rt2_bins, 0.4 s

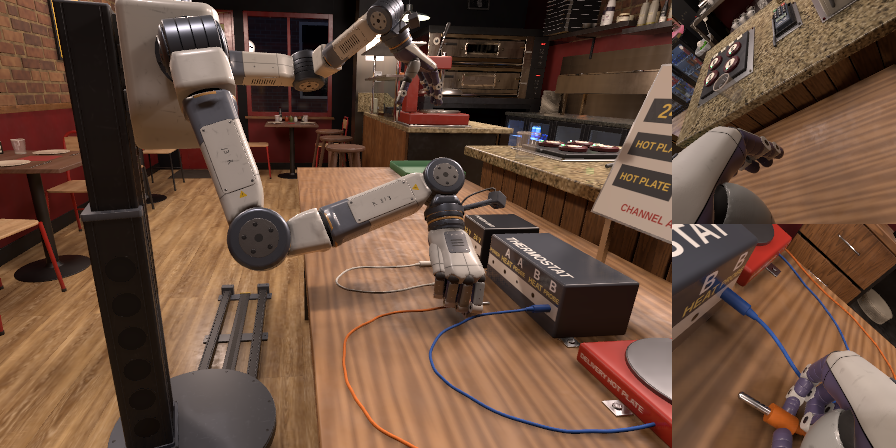R 434 -527 4, 0 0 -100, -25 -97 0, 1, tips 18 34 105, 19 58 107, 7 44 69, -9 40 61, -20 39 55. L 622 -63 329, 0 0 -100, -100 0 0, 96, tips 15 12 123, 21 -106 124, 4 -106 125, -13 -107 122, -28 -104 102. Base. Camera 29 -988 347, 35 88 -32, 93 -36 2

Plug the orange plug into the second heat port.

0 155 111 143 128 128 120 255 129 129 128 128 127 128 128 128 124 127 129 125 127 129 126 128 128 128 128 128 128 0 128 128 128 128 128 128 128 128 128 128 128 128 128 128 128 128 128 128
